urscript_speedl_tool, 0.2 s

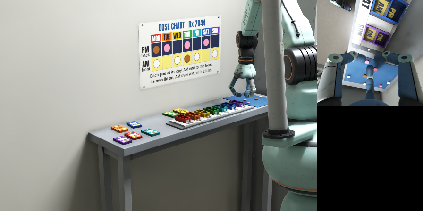R 360 525 1938, -1 100 0, -49 -1 87, 22, tips 0 -19 132, 16 9 132, -17 10 132. Base. Camera 1416, 0 28 96, 100 2 0

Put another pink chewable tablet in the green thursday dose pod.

speedl(in_tool([-0.114, 0.027, 0.020, 0.00, 0.00, 0.00]), a=5)
rq_move(215)
set_thumb([0.000, 0.000, 0.000])
set_index([0.000, 0.000, 0.000])
set_middle([0.000, 0.000, 0.000])
set_base([0.000, 0.000, 0.00])
